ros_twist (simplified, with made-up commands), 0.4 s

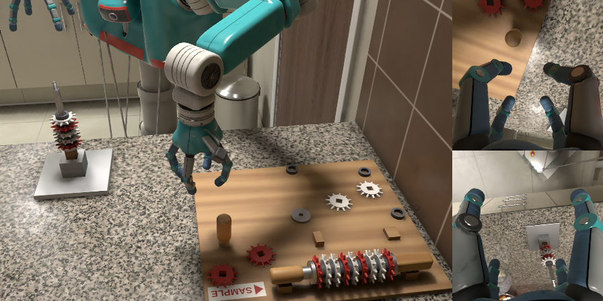R 349 60 1178, 0 0 -100, 0 100 0, 126, tips 0 -73 123, 72 0 123, 0 72 123, -72 0 123. L 373 623 1037, -1 -1 -100, 90 44 -2, 57, tips 0 35 123, 35 0 123, 0 -35 123, -35 0 123. Base. Camera 801 1115 1568, -57 -57 -59, -70 71 0

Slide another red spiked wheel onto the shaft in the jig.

right_twist: {linear: {x: 0.000, y: 0.000, z: 0.000}, angular: {x: 0.00, y: 0.00, z: 0.00}}
right_gripper: {position: 0.126}
right_thumb: {thumb_x: 0.000, thumb_y: 0.000, thumb_z: 0.000}
right_index: {index_x: 0.000, index_y: 0.000, index_z: 0.000}
right_middle: {middle_x: 0.000, middle_y: 0.000, middle_z: 0.000}
right_ring: {ring_x: 0.000, ring_y: 0.000, ring_z: 0.000}
left_twist: {linear: {x: -0.057, y: 0.210, z: -0.099}, angular: {x: 0.02, y: 0.00, z: 0.31}}
left_gripper: {position: 0.057}
left_thumb: {thumb_x: 0.000, thumb_y: 0.000, thumb_z: 0.000}
left_index: {index_x: 0.000, index_y: 0.000, index_z: 0.000}
left_middle: {middle_x: 0.000, middle_y: 0.000, middle_z: 0.000}
left_ring: {ring_x: 0.000, ring_y: 0.000, ring_z: 0.000}
cmd_vel: {linear: {x: 0.000, y: 0.000}, angular: {z: 0.000}}
